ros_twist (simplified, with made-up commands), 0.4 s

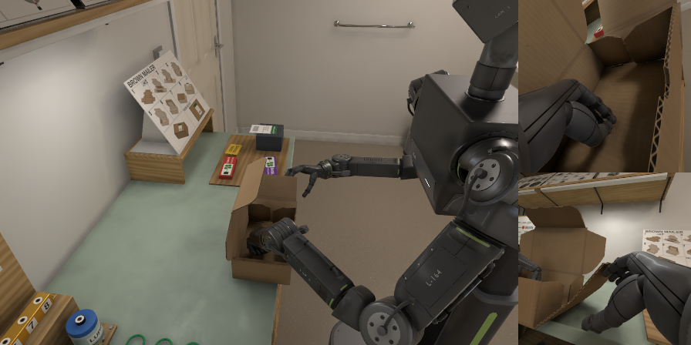R 403 -230 925, 49 71 -50, 74 -5 67, 66, tips 13 0 105, 18 78 105, 3 79 105, -10 79 102, -23 77 91. L 483 5 863, -3 -15 -99, -70 71 -8, 0, tips 10 -35 100, 19 -39 104, 2 -39 103, -10 -41 101, -23 -44 92. Base. Camera 405 684 1599, 11 -82 -56, -99 -13 -1

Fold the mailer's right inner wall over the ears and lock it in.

right_twist: {linear: {x: 0.040, y: 0.026, z: 0.035}, angular: {x: -0.61, y: -0.31, z: 0.21}}
right_gripper: {position: 0.067}
right_thumb: {thumb_x: 0.000, thumb_y: 0.000, thumb_z: 0.000}
right_index: {index_x: 0.000, index_y: 0.000, index_z: 0.000}
right_middle: {middle_x: 0.000, middle_y: 0.000, middle_z: 0.000}
right_ring: {ring_x: 0.000, ring_y: 0.000, ring_z: 0.000}
right_little: {little_x: 0.000, little_y: 0.000, little_z: 0.000}
left_twist: {linear: {x: 0.000, y: 0.000, z: 0.000}, angular: {x: 0.00, y: 0.00, z: 0.00}}
left_gripper: {position: 0.000}
left_thumb: {thumb_x: 0.002, thumb_y: 0.005, thumb_z: -0.001}
left_index: {index_x: 0.000, index_y: 0.000, index_z: 0.000}
left_middle: {middle_x: 0.000, middle_y: 0.000, middle_z: 0.000}
left_ring: {ring_x: 0.000, ring_y: 0.000, ring_z: 0.000}
left_little: {little_x: 0.000, little_y: 0.000, little_z: 0.000}
cmd_vel: {linear: {x: 0.000, y: 0.000}, angular: {z: 0.000}}
